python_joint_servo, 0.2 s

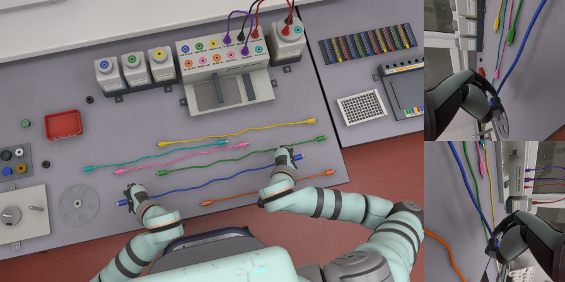R joints 19 50 -53 132 33 -131 93, 354 -285 775, 2 -62 -78, 100 4 0, 0, tips 14 31 90, 16 47 91, 6 38 54. L joints 11 19 -49 124 16 -143 83, 337 179 775, -2 61 -79, -100 -3 0, 0, tips 15 -31 90, 16 -47 91, 5 -37 54. Torso joints 225. Base. Camera 188 -15 1801, 25 -6 -97, -22 -98 0
right.servo_j([0.327, 0.871, -0.925, 2.296, 0.581, -2.294, 1.632])
right.gripper.move(0.000)
right.move_thumb(0.014, 0.031, 0.090)
right.move_index(0.016, 0.047, 0.091)
right.move_middle(0.006, 0.038, 0.054)
left.servo_j([0.194, 0.323, -0.858, 2.168, 0.274, -2.492, 1.449])
left.gripper.move(0.000)
left.move_thumb(0.015, -0.031, 0.090)
left.move_index(0.016, -0.047, 0.091)
left.move_middle(0.005, -0.037, 0.054)
torso.move(0.225)
base.move(0.000, 0.000, 0.000)

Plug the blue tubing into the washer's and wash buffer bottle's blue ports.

right.servo_j([0.338, 0.885, -0.909, 2.304, 0.593, -2.250, 1.630])
right.move_thumb(0.015, 0.036, 0.088)
right.move_index(0.017, 0.042, 0.089)
right.move_middle(0.006, 0.037, 0.054)
left.servo_j([0.203, 0.334, -0.832, 2.188, 0.296, -2.467, 1.440])
left.move_thumb(0.016, -0.035, 0.089)
left.move_index(0.017, -0.043, 0.089)
